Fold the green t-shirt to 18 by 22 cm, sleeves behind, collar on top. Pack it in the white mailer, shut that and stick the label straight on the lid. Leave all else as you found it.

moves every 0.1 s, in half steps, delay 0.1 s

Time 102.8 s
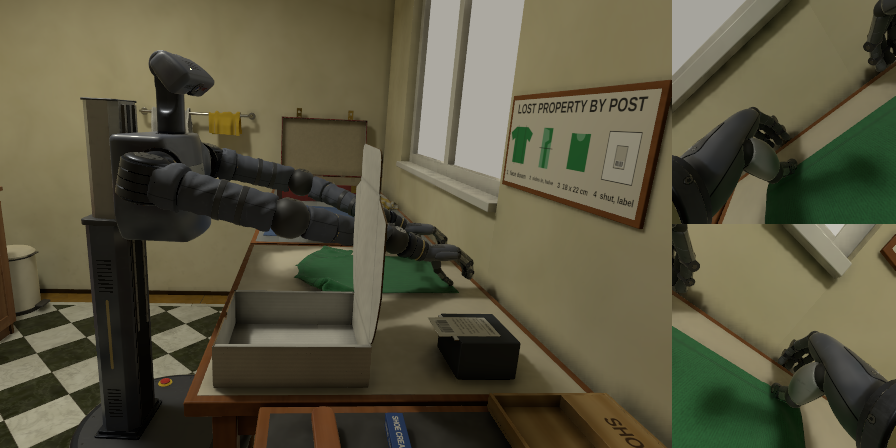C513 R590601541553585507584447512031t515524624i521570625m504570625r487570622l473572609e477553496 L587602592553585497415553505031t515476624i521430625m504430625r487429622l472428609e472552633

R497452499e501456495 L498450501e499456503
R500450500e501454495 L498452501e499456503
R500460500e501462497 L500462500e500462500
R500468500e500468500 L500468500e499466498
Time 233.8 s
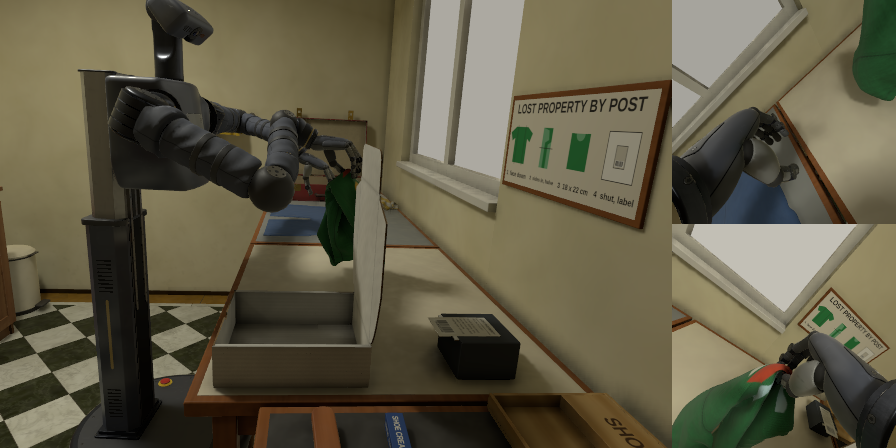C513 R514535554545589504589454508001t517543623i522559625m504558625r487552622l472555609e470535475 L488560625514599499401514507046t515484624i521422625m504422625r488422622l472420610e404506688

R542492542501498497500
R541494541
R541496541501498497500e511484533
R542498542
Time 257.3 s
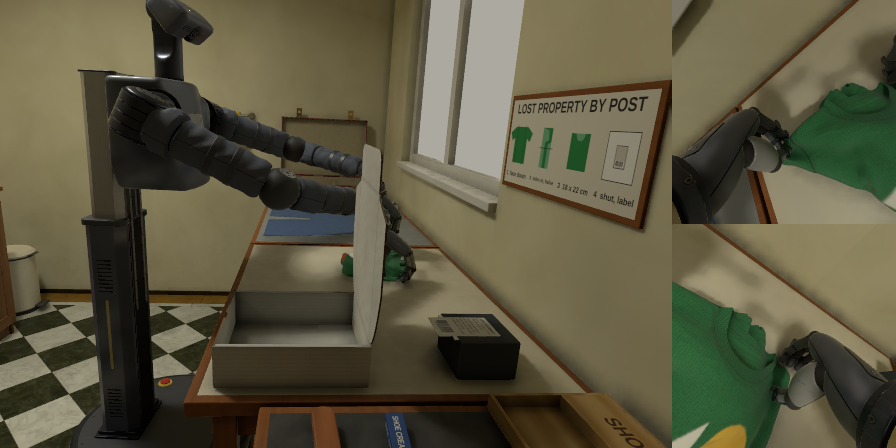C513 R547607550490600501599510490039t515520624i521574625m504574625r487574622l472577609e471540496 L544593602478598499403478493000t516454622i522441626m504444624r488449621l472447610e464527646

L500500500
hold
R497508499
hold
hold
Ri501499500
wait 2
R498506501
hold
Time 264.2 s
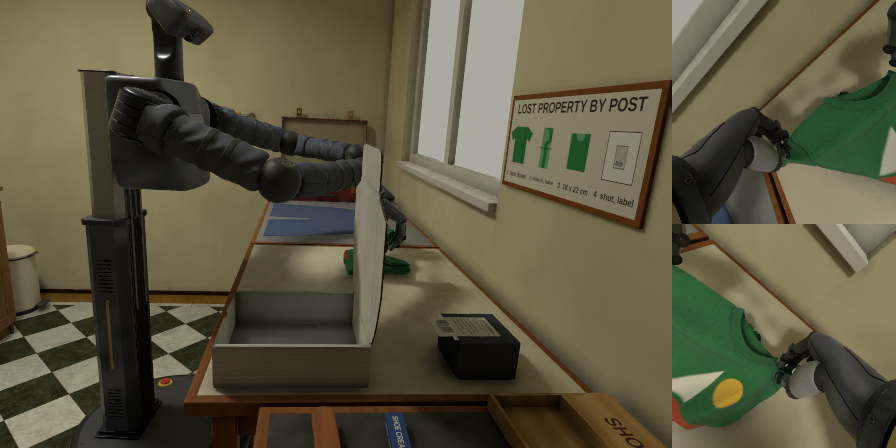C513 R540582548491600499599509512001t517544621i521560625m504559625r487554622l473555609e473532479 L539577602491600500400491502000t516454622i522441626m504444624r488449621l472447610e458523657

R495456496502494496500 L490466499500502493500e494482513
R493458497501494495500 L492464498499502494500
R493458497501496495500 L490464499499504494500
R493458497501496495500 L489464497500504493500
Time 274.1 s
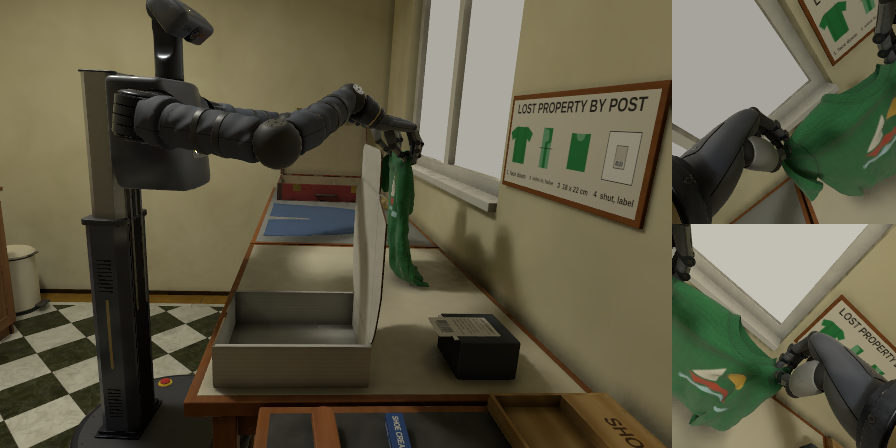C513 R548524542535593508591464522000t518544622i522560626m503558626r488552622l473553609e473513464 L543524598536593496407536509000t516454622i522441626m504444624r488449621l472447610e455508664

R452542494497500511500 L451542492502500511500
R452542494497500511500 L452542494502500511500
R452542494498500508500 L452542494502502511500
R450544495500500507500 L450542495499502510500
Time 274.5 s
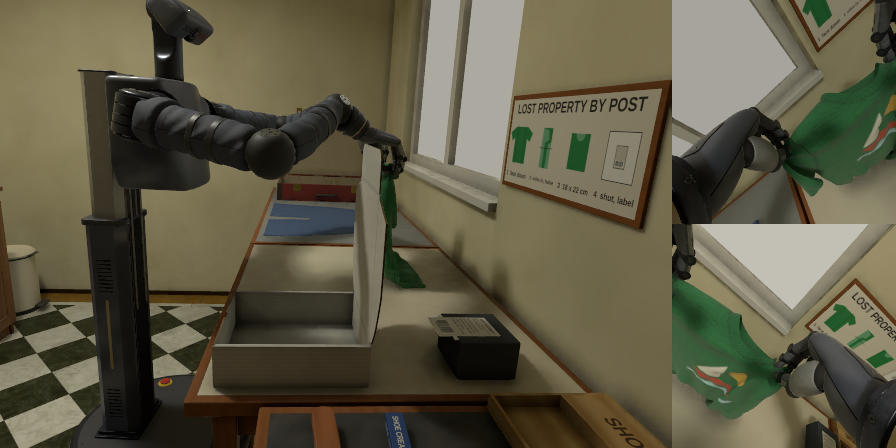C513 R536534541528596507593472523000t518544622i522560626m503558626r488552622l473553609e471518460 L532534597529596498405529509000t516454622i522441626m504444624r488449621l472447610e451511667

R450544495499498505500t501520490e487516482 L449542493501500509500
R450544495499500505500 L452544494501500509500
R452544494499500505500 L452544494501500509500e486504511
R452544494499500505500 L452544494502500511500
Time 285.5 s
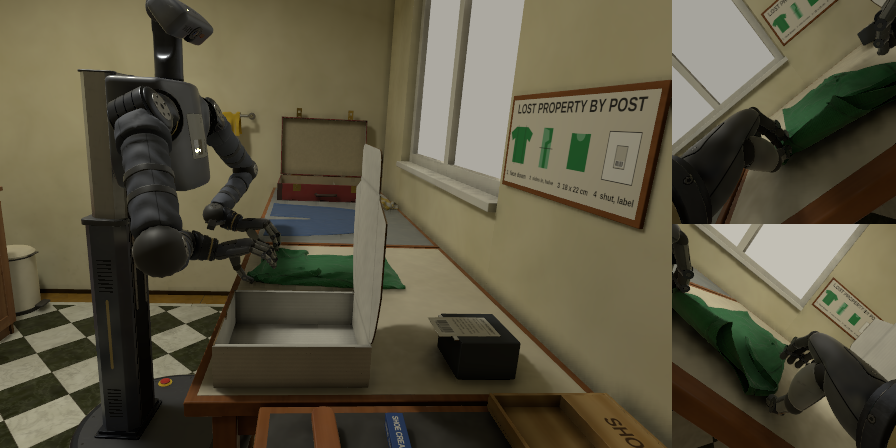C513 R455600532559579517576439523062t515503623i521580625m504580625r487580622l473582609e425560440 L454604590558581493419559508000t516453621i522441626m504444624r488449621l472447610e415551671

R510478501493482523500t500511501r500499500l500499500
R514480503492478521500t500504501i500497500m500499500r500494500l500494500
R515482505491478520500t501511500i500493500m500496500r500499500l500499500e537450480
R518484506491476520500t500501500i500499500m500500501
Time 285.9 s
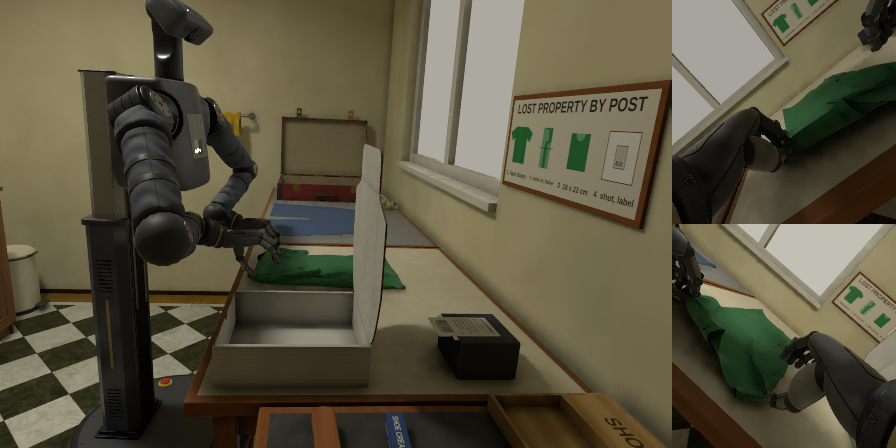C513 R457596533545588519580452535053t515511624i521579625m504579625r487578622l473580609e429553436 L454604590558581493419559508000t516453621i522441626m504444624r488449621l472447610e415551671

R516488504491476520500t500510499i500496500m500498500r500501500l500502500
R516488504490476518500t500501500i500503500m500501500
R517490501489476516500i500501500m500499500l500499500
R517490501489476513500i500502500
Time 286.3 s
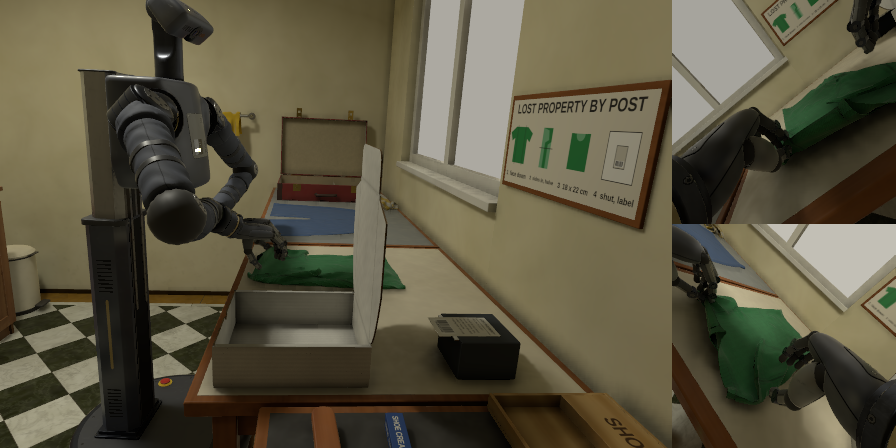C513 R460594534528594518578466552043t515518624i521575625m504577625r487578622l472581609e437542432 L454604590558581493419559508000t516453621i522441626m504444624r488449621l472447610e415551671

R515492502489476513500t499500500r500499500l500499500
R515492502488474512500t500501500
R517492501490472511500i500499500l500499500
R517494501490472511500m500499500e535440504
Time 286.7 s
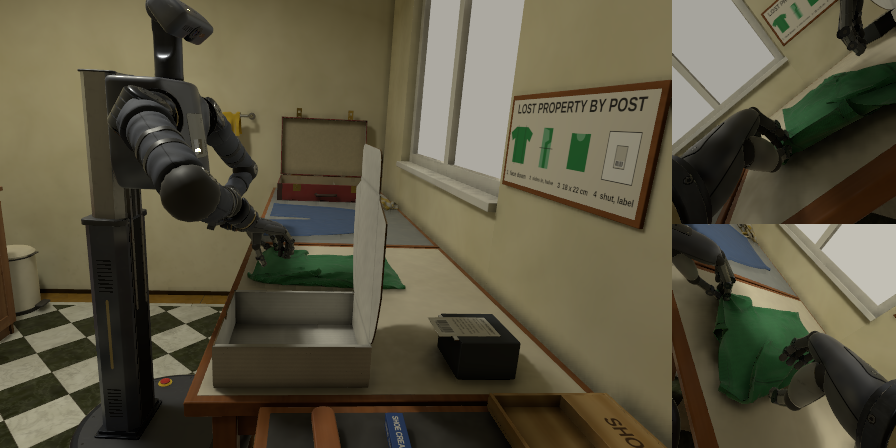C513 R463592534516598514569479569045t515517624i521577625m504577625r487577622l472580609e443531431 L454604590558581493419559508000t516453621i522441626m504444624r488449621l472447610e415551671

R518494503490472511500r500499500l500499500
R518494503489472509500t500501500
R518496503490472506500l500499500
R515496502491474505500m500499500
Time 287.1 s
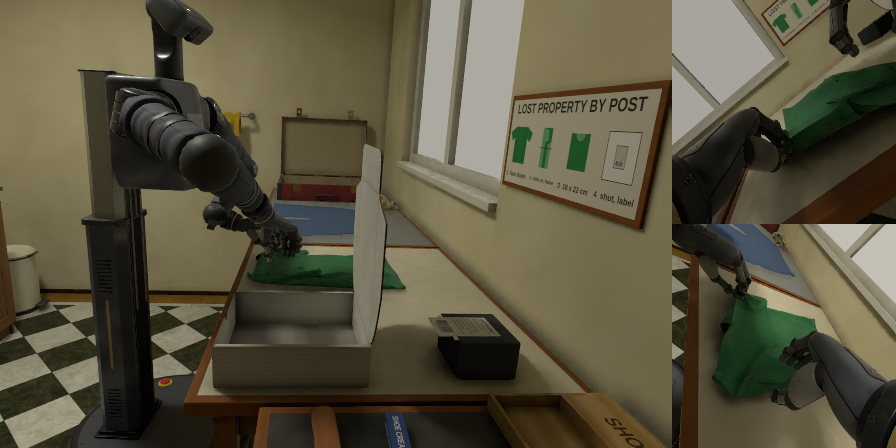C513 R467591534505600508552490585043t515518624i521576625m504576625r487576622l472579609e453516434 L454604590558581493419559508000t516453621i522441626m504444624r488449621l472447610e415551671

R514496501491476505500
R512498500493482504500
R508500502497488502500
hold
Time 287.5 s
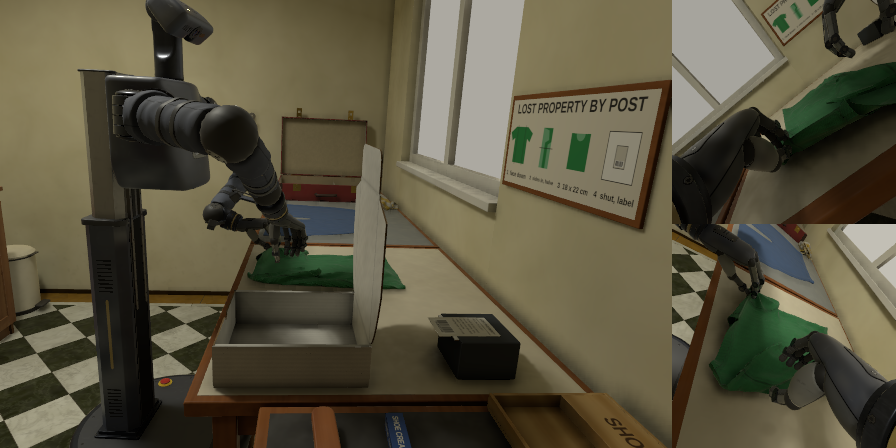C513 R469590534501600503537496593042t515518624i521576625m504575625r487576622l472578609e458506439 L454604590558581493419559508000t516453621i522441626m504444624r488449621l472447610e415551671

R502500499500498500500
hold
hold
R498500501500496500500t500501500i500499500r500499500
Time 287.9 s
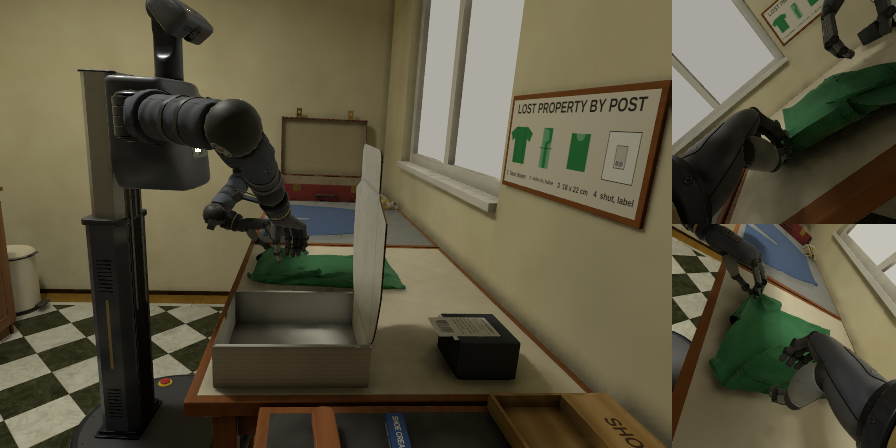C513 R470590534501600503536496593042t515518624i521576625m504575625r487576622l472578609e459506439 L454604590558581493419559508000t516453621i522441626m504444624r488449621l472447610e415551671

R497500502497492499500l500499500
R495500503497486499500
R494500506498480501500
R494502506498476501500m500499500e527450540
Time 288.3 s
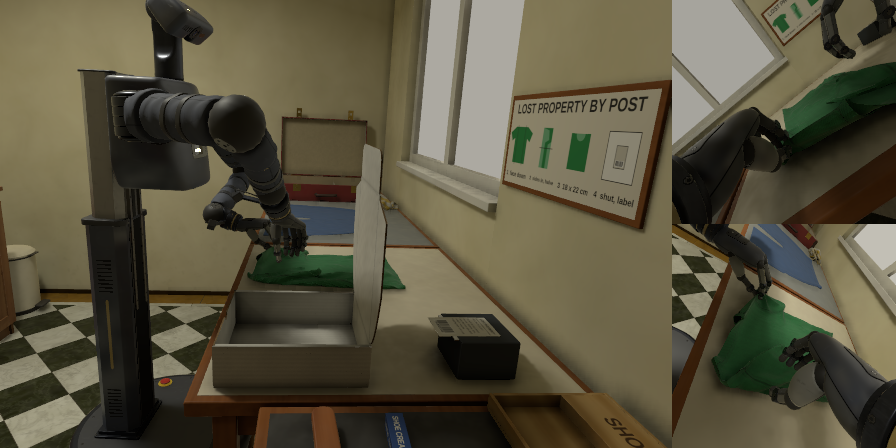C513 R469590535501600502528497596041t515519624i521575625m504575625r488576622l472577609e461501442 L454604590558581493419559508000t516453621i522441626m504444624r488449621l472447610e415551671

R492504507498472501500r500499500l500499500e531440551
R492504507497470502500t500505500i500497500m500498500e531440563
R492502507496472500500t500501500i500499500m500499500e528440565
R494502506497480499500e521452558
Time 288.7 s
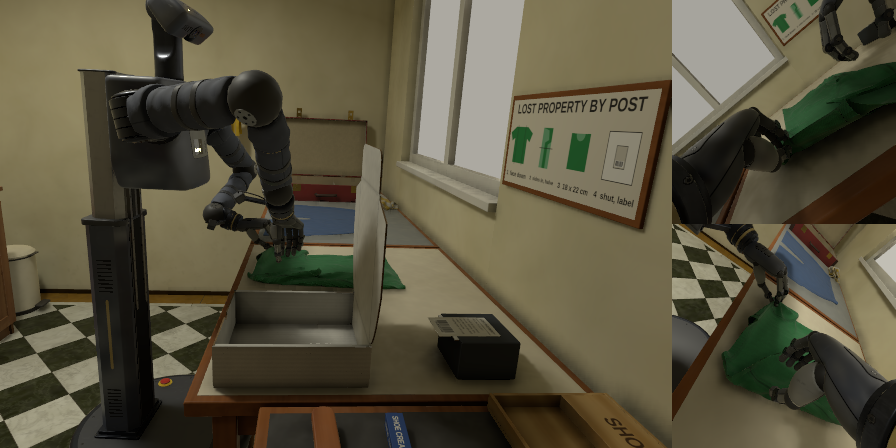C513 R467591536500600500507500600038t515521624i521573625m504574625r488575622l472576609e468488455 L454604590558581493419559508000t516453621i522441626m504444624r488449621l472447610e415551671

R498502504500486500500e513466546
R496502500498488501500e508478533
R496502500498488501500e506486522
R497504507499486498500t500501500r500499500e502516496
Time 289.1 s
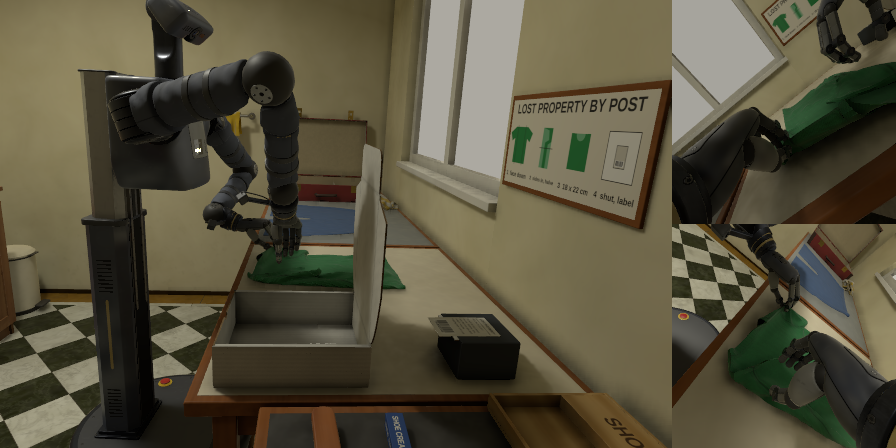C513 R467591537500600499497501600039t515520624i521574625m504573625r488575622l472576609e470483461 L454604590558581493419559508000t516453621i522441626m504444624r488449621l472447610e415551671

R498504508499482498500e487582436
R492504502498478501500l500499500e481596425
R492504498498474501500i500499500 L501498497
R493506504500470500500
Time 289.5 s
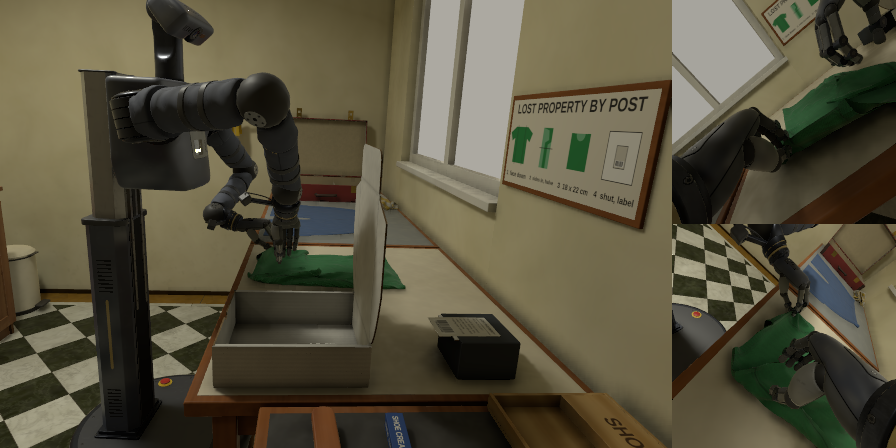C513 R466592538500600498484502599038t515520624i521574625m504573625r488574622l472576609e468495453 L454604590558581493419559508000t516453621i522441626m504444624r488449621l472447610e415551671

R493508511500468500500 L499500503499500498500
R493510511497466499500m500499500
R491510508499464498500
R491510508500464500500
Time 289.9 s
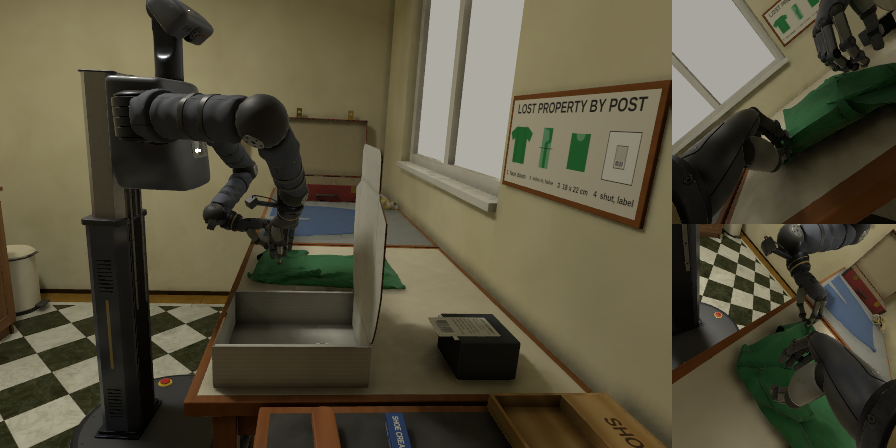C513 R464594540501600497458503591037t515521624i521573625m504573625r488574622l472576609e469505454 L454603590559581493420559508000t516453621i522441626m504444624r488449621l472447610e415551671

R492514507500468500500e510522520 L500500500
R492516507499474498500e511512522
R496516505499480498500
R498518501500486500500 L500500500
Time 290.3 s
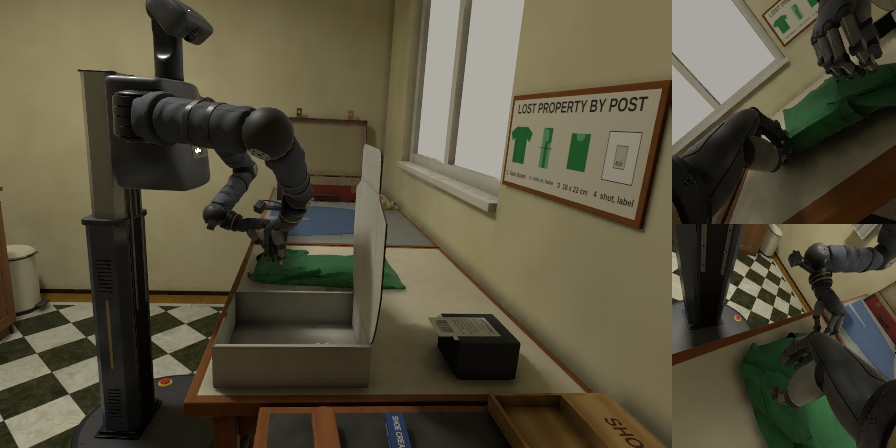C513 R462597541502600497439504579037t515521624i521573625m504573625r488574622l472576609e471509458 L454604590559581493420559508000t516453621i522441626m504444624r488449621l472447610e415551671

R499520498500492500500
R499524498500494500500
R498526501
R501524502500498500500
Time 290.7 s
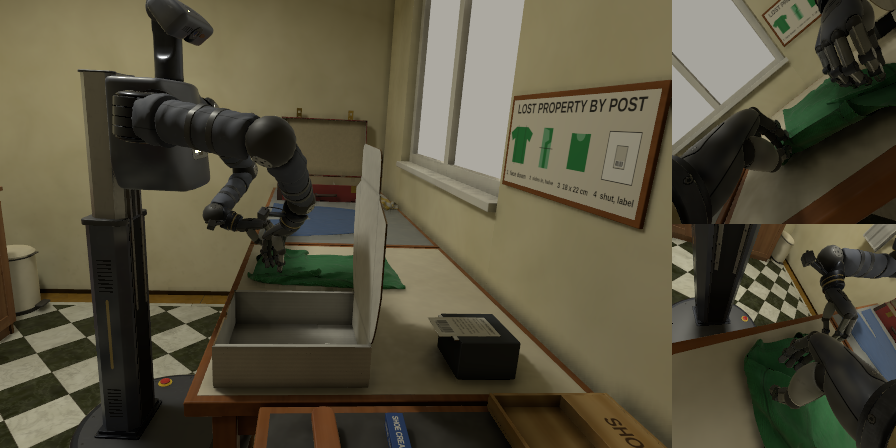C513 R462601541502600498434503575037t515521624i521573625m504573625r488574622l472576609e471512459 L454603590559581493420559508000t516453621i522441626m504444624r488449621l472447610e415551671

R502520499
R499514498
R499508498
hold
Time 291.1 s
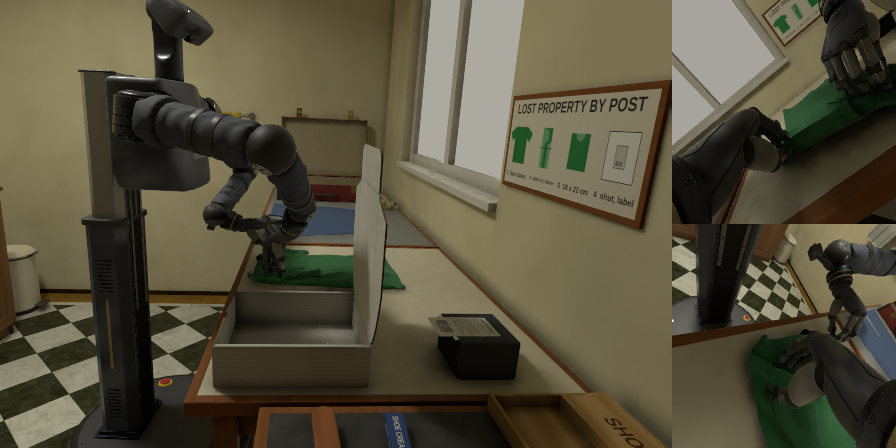C513 R462606541502600498433503574037t515521624i521573625m504573625r488574622l472576609e471516460 L454603590559581493420559508000t516453621i522441626m504444624r488449621l472447610e415551671

hold
R502500499501500502500r500498500l500498500
R502500499502500503500t500501500r500497500l500497500
Rt500506499i500497499m500498499r500494500l500494500
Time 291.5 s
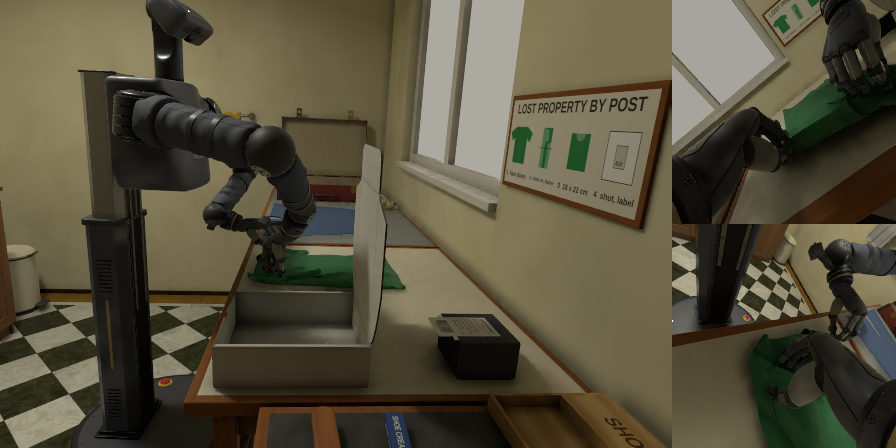C513 R462606541502600498433503574037t515521624i521573625m504573625r488573622l472574609e471516460 L454603590559581493420559508000t516453621i522441626m504444624r488449621l472447610e415551671

R502500499503500501500t501511498i500494499m500497499
R503500501503500501500t501516496i499491498m500495499
R502502499501500502500t501517495i499491498m500495499r500498500l500498500
R502502496t502519494i500489498m500493499r500497500l500497500
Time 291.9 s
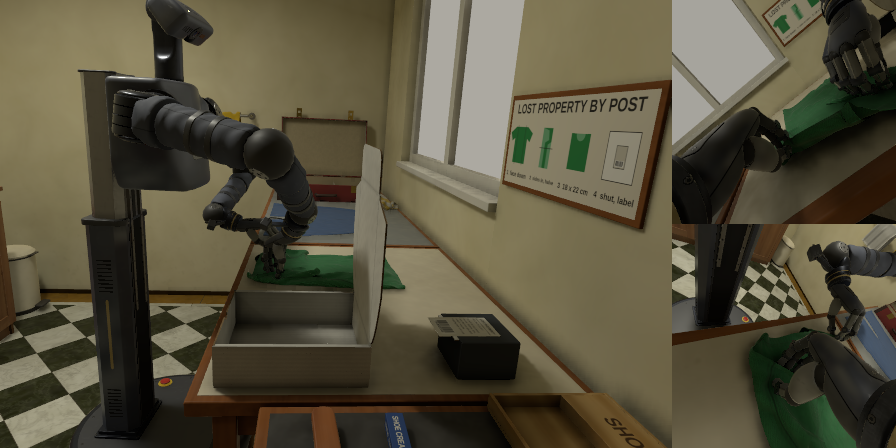C513 R463606541500600500433500574014t516537621i520564623m504568624r488567622l472569609e470518459 L454603590559581493420559508000t516453621i522441626m504444624r488449621l472447610e415551671

R504500495t502515495i500491498m500493499r500496500l500496500
R506500494499500498500t501510497i500492498m500494499r500496500l500496500
R506500494t501509497i500492498m500495499r500495500l501495500
R506500494497500499500t501510496i500491497m500496499
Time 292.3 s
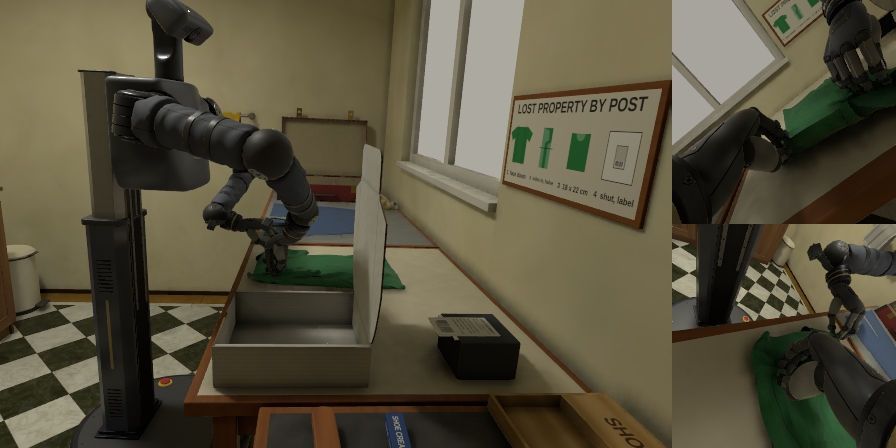C513 R464606540501600499433501574000t517546619i521560623m504561623r488563622l472565609e470518459 L454603590559581493420559508000t516453621i522441626m504444624r488449621l472447610e415551671

R504500495497500499500t501510496i499489497m500495499r500496500l500496500e503492505
R502502496498500497500t501511495e504490507
R502500496498500497500m500495499r500497500l500498500
R501500497t501513495i500488496m500495499l500498500
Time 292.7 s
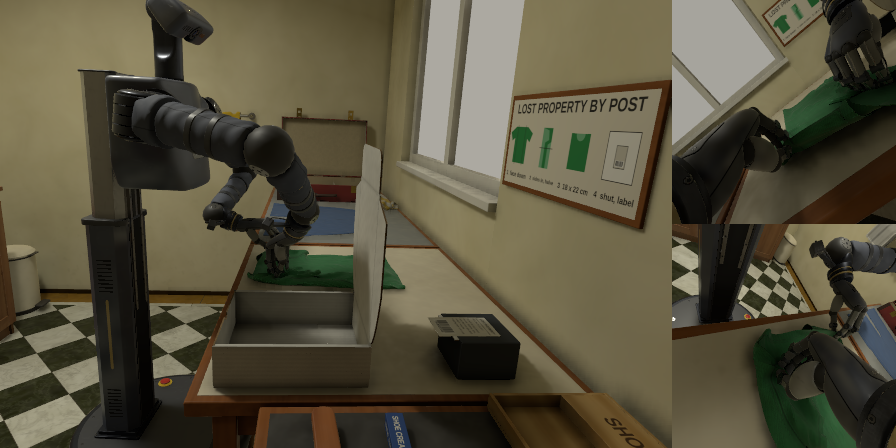C513 R465606539502600497433504574000t517545620i520559624m504558623r488558622l472560609e471516459 L454604590559581493420559508000t516453621i522441626m504444624r488449621l472447610e415551671

R502500499497500499500i500487496r500498500l500498500
R503502498496500498500t501514494m501495499r500498500l500498500
Rt501515493i499486495m501494498r500497500l500498500
R501500497498500497500i499485495l500498500
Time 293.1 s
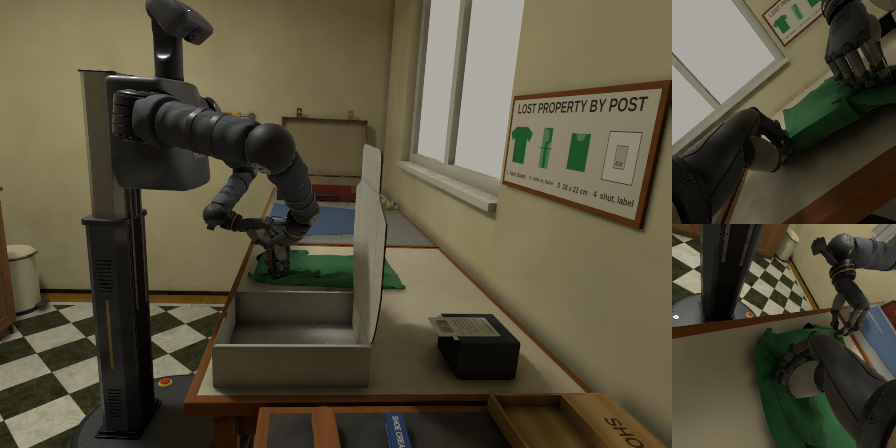C513 R465607539503600495433506574000t517546620i521559625m504557624r488556622l472558609e471515460 L454603590559581493420559508000t516453621i522441626m504444624r488449621l472447610e415551671

Rm500494498l500498500
Rt501516493
Ri499485494m500494498r500499499
Rt501517492i499484494l500499500
Rm501494498r500498500
Rt501517492i500483494l500499500
hold
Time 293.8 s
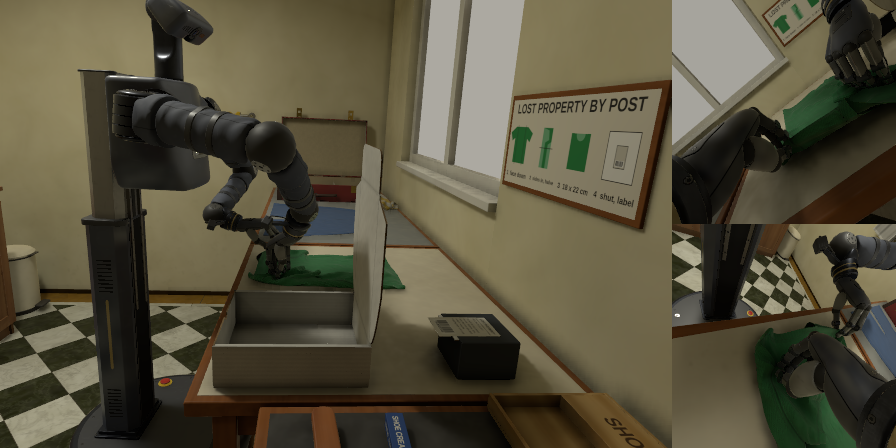C513 R465606538505600495433507574000t517546621i520559626m504556625r488552622l472555609e471514460 L454603590559581493420559508000t516453621i522441626m504444624r488449621l472447610e415551671

Rt501518492m500494497l500499500
Ri499483493m500493497r500499500
Rl500499500
Rt501518491i499482493
hold
Rl501499500
Rt500519491
hold
R499498498
R501494497500502500500r500499500
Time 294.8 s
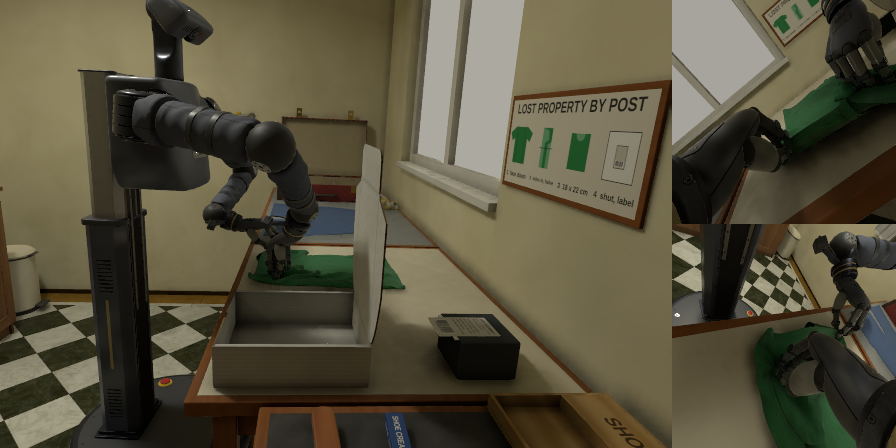C513 R465606538505600495433507574000t518546622i522559626m504553624r488551622l473552609e471514460 L454603590559581493420559508000t516453621i522441626m504444624r488449621l472447610e415551671

R500488496501506502500i497481493
R499480494502510503500
R499476491504516502500
R503476489504518502500m501495498l500499500
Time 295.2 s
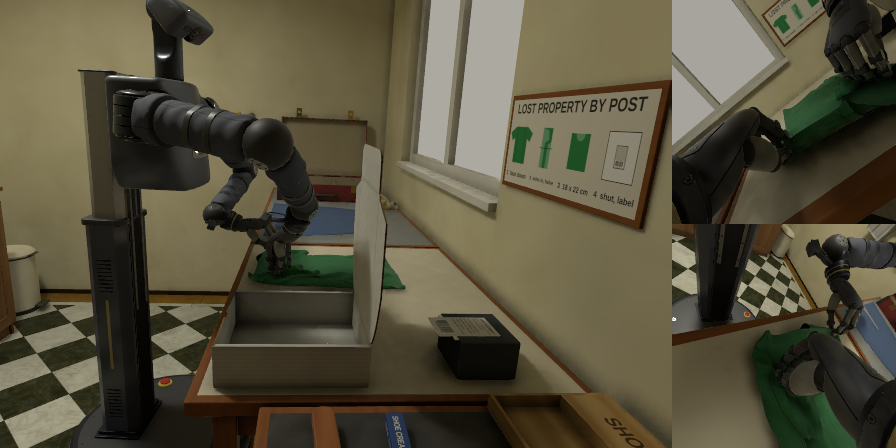C513 R465603537503600496438505578000t517546622i520559626m504553624r488550622l473552609e470513457 L454604590559581493420559508000t516453621i522441626m504444624r488449621l472447610e415551671

R502476487503522501500t501519490
R503478486503524501500e487476475
R504480484501526502500t501520490
R506480482501530502500
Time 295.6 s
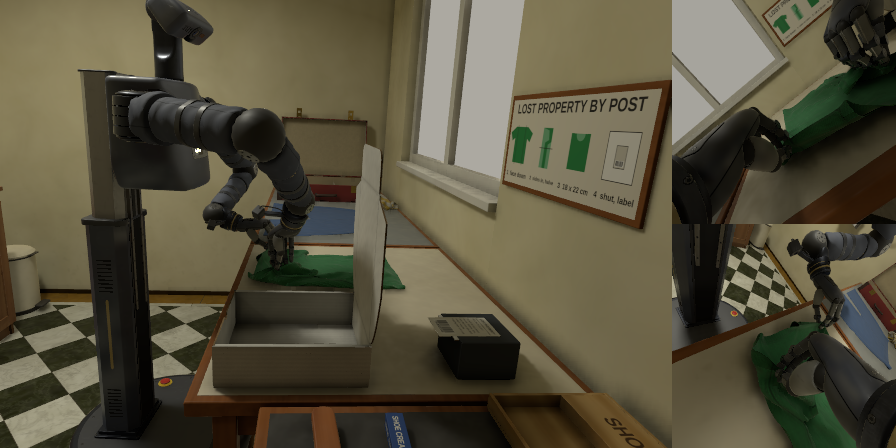C513 R466598534502600498452503587000t517546622i520559626m505553624r488550622l473552609e467509451 L454604590559581493420559508000t516453621i522441626m504444624r488449621l472447610e415551671

R506482482503532501500
R506484482503532501500i500480492r500499500e474494464
R509484483503532501500e471498459
R509486483501534502500e470502462
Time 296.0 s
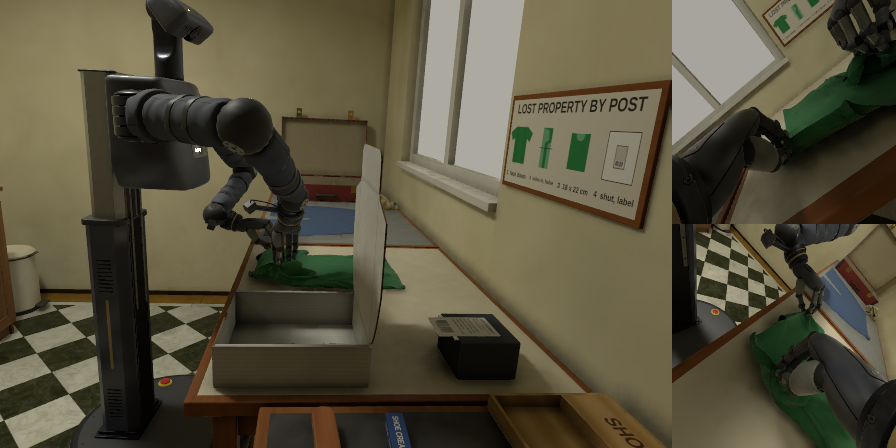C513 R467594531500600499474501597000t518546622i521559626m505553624r488550622l473551609e462505444 L454603590559581493420559508000t516453621i522441626m504444624r488449621l472447610e415551671

R509488483500534500500m500494497e471506468
R510490485500534500500e470508466
R509490488502532499500e471512471
R509492488500532500500e475508473
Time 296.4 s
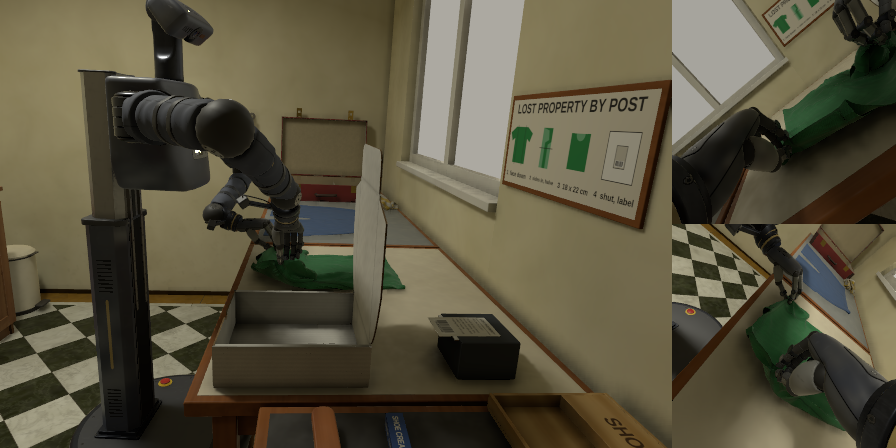C513 R469592527500600500499500600000t518546622i521559626m504553624r488549622l473551609e456506436 L454604590559581493420559508000t516453621i522441626m504444624r488449621l472447610e415551671

R508494486500532500500e479504480
R507494489500532500500
R510492489500532500500
R509496488500532500500
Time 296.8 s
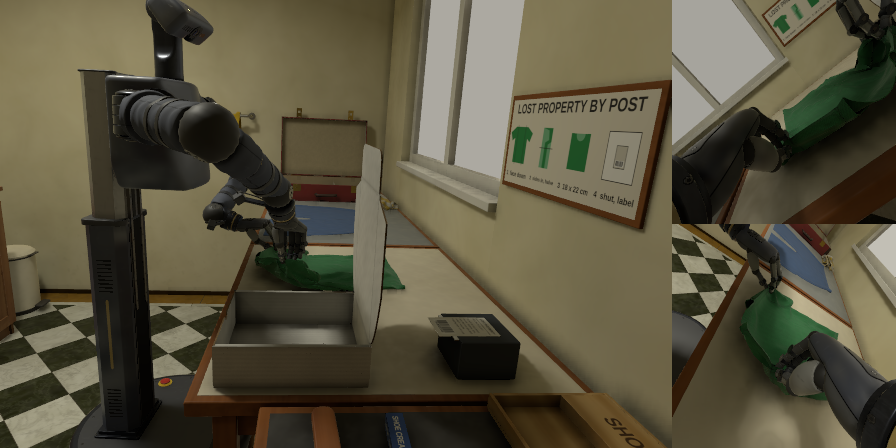C513 R471590525500600500523500597000t517546622i521559626m504553624r488549622l473551609e451508431 L454603590559581493420559508000t516453621i522441626m504444624r488449621l472447610e415551671

R510496489500530500500
R510496489500530500500
R509496492500530500500
R509498492500528500500
